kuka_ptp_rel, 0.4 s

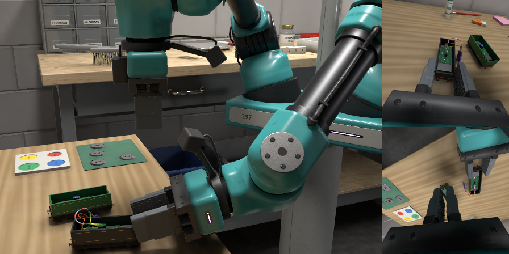R joints -21 61 59 -20 68 -101, 774 -18 154, 1 0 -100, 75 67 1, 8. L joints 1 68 64 97 36 43, 848 29 37, 65 -71 -26, -74 -68 0, 34. Camera 1228 369 329, -79 -54 -30, -56 83 0

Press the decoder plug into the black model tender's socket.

R: GRIP(8.9)
L: GRIP(51.8)
